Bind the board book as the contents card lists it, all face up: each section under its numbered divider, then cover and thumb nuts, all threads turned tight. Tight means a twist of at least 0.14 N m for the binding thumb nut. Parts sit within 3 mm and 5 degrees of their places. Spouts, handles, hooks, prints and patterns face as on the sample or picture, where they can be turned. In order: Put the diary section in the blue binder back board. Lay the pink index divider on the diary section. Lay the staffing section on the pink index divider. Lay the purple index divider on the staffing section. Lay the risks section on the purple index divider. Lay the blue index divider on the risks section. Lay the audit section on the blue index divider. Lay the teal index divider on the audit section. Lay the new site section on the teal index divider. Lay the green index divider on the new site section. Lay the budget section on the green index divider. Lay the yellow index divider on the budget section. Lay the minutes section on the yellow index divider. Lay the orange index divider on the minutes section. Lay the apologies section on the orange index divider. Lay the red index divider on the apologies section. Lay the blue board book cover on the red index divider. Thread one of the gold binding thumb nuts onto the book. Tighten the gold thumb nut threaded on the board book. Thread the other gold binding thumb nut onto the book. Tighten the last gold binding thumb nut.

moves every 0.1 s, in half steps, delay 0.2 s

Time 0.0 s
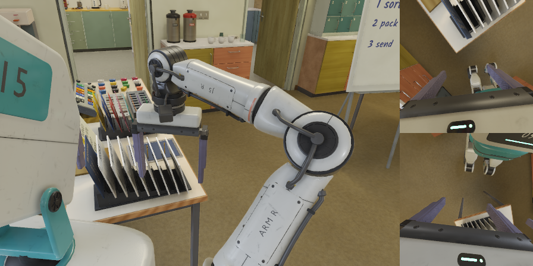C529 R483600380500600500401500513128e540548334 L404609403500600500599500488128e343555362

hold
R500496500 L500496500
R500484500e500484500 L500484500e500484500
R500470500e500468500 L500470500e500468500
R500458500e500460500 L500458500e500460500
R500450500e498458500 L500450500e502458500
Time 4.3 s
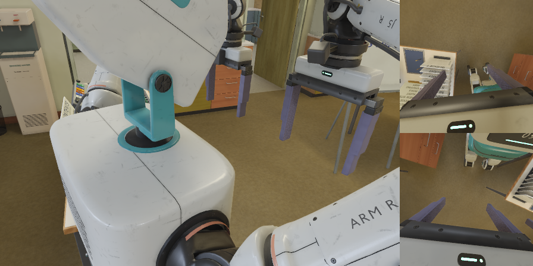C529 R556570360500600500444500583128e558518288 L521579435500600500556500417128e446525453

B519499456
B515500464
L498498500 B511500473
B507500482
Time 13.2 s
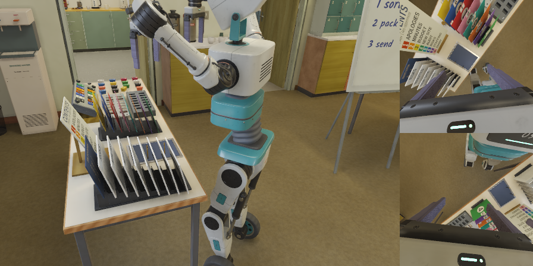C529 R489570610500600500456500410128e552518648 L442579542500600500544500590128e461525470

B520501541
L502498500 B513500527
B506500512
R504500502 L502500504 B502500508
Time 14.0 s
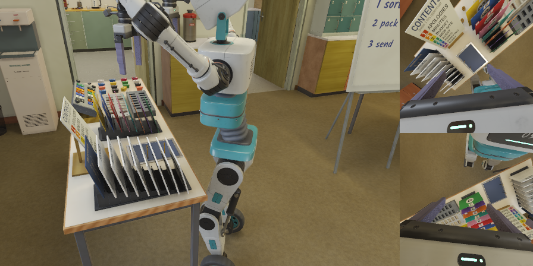C529 R464570600500600500476500403128e516518651 L431579524500600500524500597128e464525458

L498500498 B516501564
R500500498 B517501569
B517501571
B517501571
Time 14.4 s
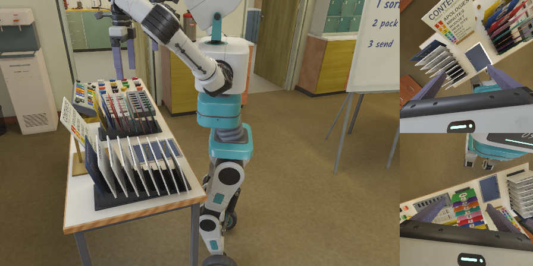C529 R449570587500600500492500400128e493518647 L430579507500600500508500600128e474525447

B516501568
B515501562
L502500500 B513501554
B510500543
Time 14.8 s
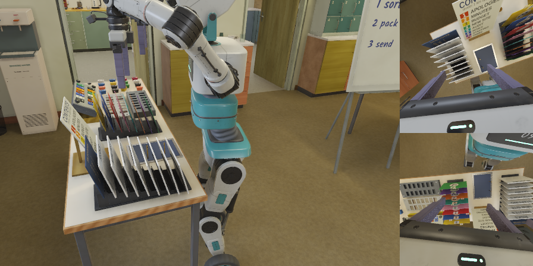C529 R436570570500600500511500401128e465518635 L433579488500600500488500599128e490525437

R500500502 B507500530
B504500516
R502500504 L498500504
hold
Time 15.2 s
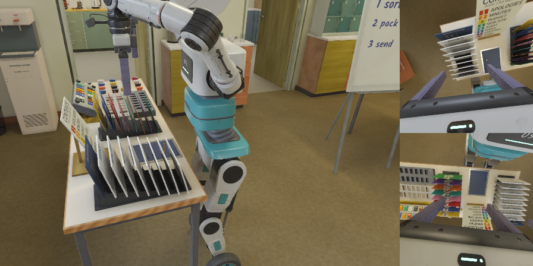C529 R428570554500600500527500404128e448518625 L439579472500600500472500596128e500525432

hold
hold
L500500498
hold
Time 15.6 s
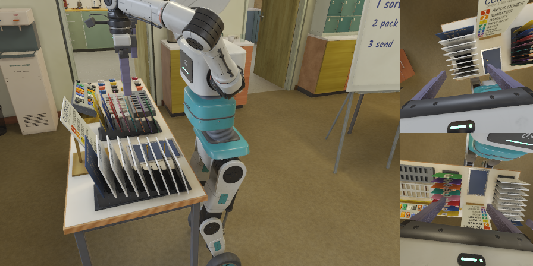C529 R428570554500600500528500404128e448518625 L438579472500600500472500596128e501525432

hold
R503514494500504498460 L503494508500498500460
R506532485500510496460 L508486517500498500460
R510556471501520494460 L514474532500496500460
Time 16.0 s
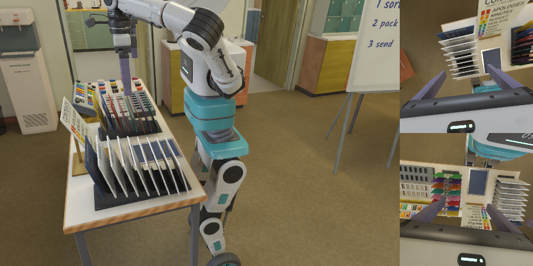C529 R428570553500600500528500404128e448518625 L439579472500600500471500596128e501525432

R513574459499530492500e485502474 L521466545500494500500
R518582454499534490460e484500468 L521466545500494500500
R522580452499534490460e480504461 L518472536500494500500
R522574452499534488460e481506459 L511482526
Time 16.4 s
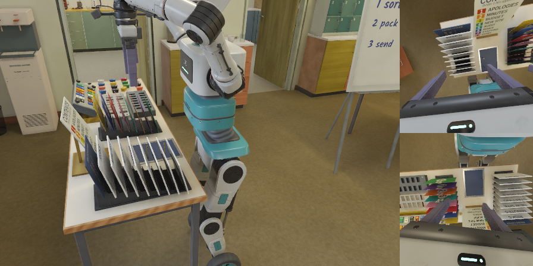C529 R430582547504600500513499401099e445518620 L442574478500600500468500595128e501522435

R520568452499536488460e481508457 L506488515
R520566450499536488478e481508455 L503494506500500498460
R520564450499534488500e481510453 L500498502500500500460
R520564452499534488500 L500500500500500500460
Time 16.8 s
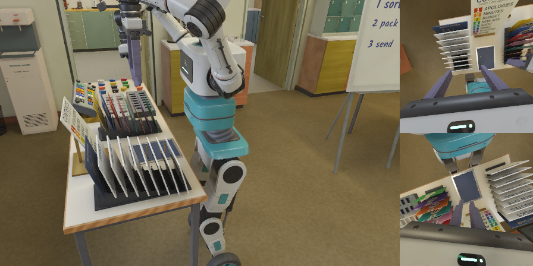C529 R434599537513599498486500401020e440519611 L444569484500600500466500594090e501519439

R520566450499536488500 L500500500500500500463
R520570450499536488500
R522574450499534488500e484522448
R522572450501534488500 L500502498
